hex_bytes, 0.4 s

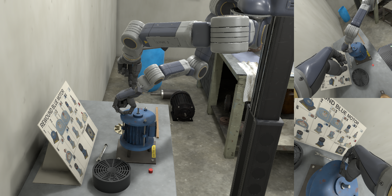R -66 706 1315, -5 100 1, -95 -5 31, 0, tips 16 35 106, 19 55 109, 7 45 63, -10 43 56, -22 41 51. L -23 476 1114, 0 100 0, 14 0 -99, 3, tips 15 -38 125, 23 -55 125, 6 -56 125, -10 -40 66, -21 -39 59. Base. Camera 898, 2 43 90, 100 -5 0

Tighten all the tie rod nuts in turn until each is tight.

7FC7FF800800800800FFF800800800800800800800800800800800800800800800800800800800800800F7B800800800800800800800800800800800800800800800800800800
